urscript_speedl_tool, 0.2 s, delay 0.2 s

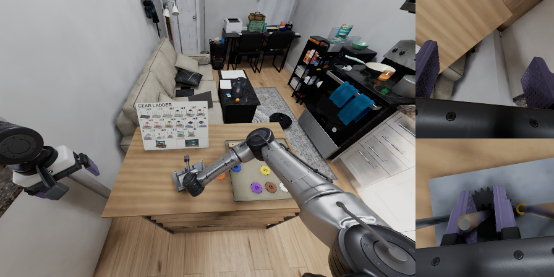R -115 699 338, -32 70 63, 89 0 45, 21. L -378 375 161, 0 100 0, -77 0 -64, 94. Base. Head -40 50. Camera 751, 0 77 64, 100 0 0

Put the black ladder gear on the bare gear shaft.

speedl(in_tool([0.000, 0.000, 0.000, 0.00, 0.00, 0.00]), a=5) # right
rq_move(156) # right
speedl(in_tool([0.000, 0.000, 0.000, 0.00, 0.00, 0.00]), a=5) # left
rq_move(0) # left
set_base([0.000, 0.000, 0.00])
set_head([0.00, 0.00])
